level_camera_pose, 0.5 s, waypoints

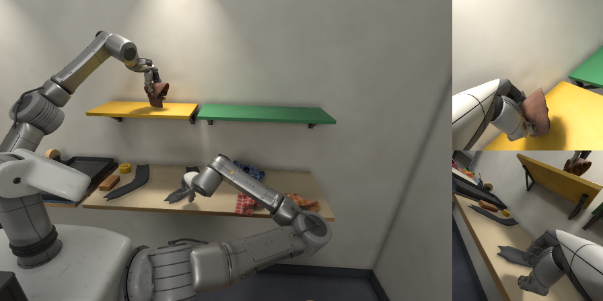R -144 559 771, -15 94 31, -42 -34 84, 31, tips 15 27 134, 24 74 135, 6 75 135, -11 75 131. L -305 193 1014, 6 96 26, -20 27 -94, 17, tips 16 -33 135, 25 -67 136, 6 -65 136, -12 -60 131. Base. Camera 622, 1 42 91, 100 -2 0
R464640443485594531458466584031t500500500i500500500m500500500r500500500 L424548503506596526480527406017t500500500i500500500m500500500r500500500 B500500500

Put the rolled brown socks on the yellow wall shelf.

Rt499500500 L424549507505597526480526406002t500496499i500502500m500501500
